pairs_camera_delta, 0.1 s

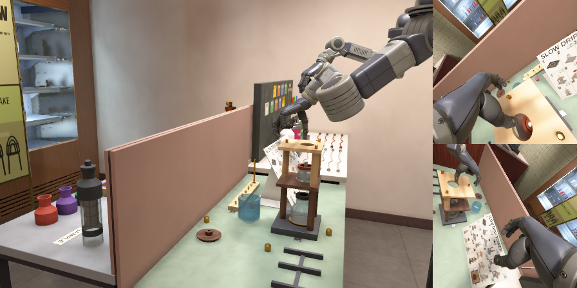R 418 -224 1488, -1 98 20, -95 5 -32, 51, tips 16 13 125, 24 79 125, 7 80 125, -10 40 66, -22 39 59. L 265 -31 1199, 0 98 20, 93 7 -35, 78, tips 15 0 124, 24 -93 125, 6 -93 125, -10 -40 66, -22 -39 60. Base. Camera 559, 1 -98 -21

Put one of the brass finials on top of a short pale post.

R: position x=+0 y=+0 z=+0 thumb thumb_x=+0 thumb_y=+0 thumb_z=+0 index index_x=+0 index_y=+0 index_z=+0 ring ring_x=+0 ring_y=+0 ring_z=+0 little little_x=+1 little_y=+0 little_z=-1 | L: position x=-2 y=+0 z=-4 rotation rx=+0.0 ry=+0.3 rz=+0.0 grip=-4 thumb thumb_x=+0 thumb_y=-5 thumb_z=+0 index index_x=+0 index_y=+5 index_z=+0 middle middle_x=+0 middle_y=+5 middle_z=+0 ring ring_x=+0 ring_y=+0 ring_z=-1 little little_x=+0 little_y=+0 little_z=+0 | base forward=+0 left=+0 turn_left=+0.0
